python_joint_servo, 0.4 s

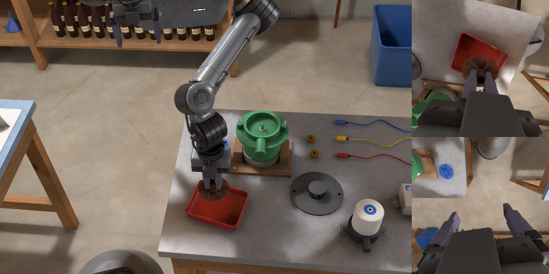R joints 141 33 -91 128 -84 50 -173, 299 -112 1158, 0 0 -100, 0 -100 0, 94. L joints 107 -5 -130 51 -67 39 136, 625 49 920, 0 0 -100, -20 -98 0, 18. Torso joints 578. Base. Camera 1409 34 1973, -67 1 -74, 8 100 -6
right.servo_j([2.455, 0.575, -1.586, 2.227, -1.462, 0.868, -3.012])
right.gripper.move(0.094)
left.servo_j([1.862, -0.086, -2.264, 0.885, -1.171, 0.672, 2.378])
left.gripper.move(0.018)
torso.move(0.578)
base.move(0.000, 0.000, 0.000)

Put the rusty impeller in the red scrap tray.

right.servo_j([2.454, 0.576, -1.585, 2.228, -1.461, 0.868, -3.011])
left.servo_j([1.836, -0.089, -2.266, 0.873, -1.158, 0.653, 2.381])
left.gripper.move(0.000)
